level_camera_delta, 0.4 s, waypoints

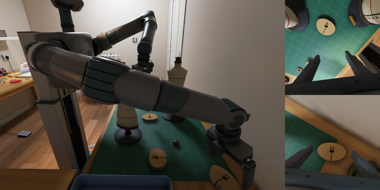R 305 456 365, 27 96 9, 34 0 -94, 128. L -21 325 853, -13 98 16, -79 0 -62, 84. Base. Camera 528, -1 40 92, 100 2 0

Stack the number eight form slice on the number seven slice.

R500500500500500500500 L502524558494509496500 B500500500
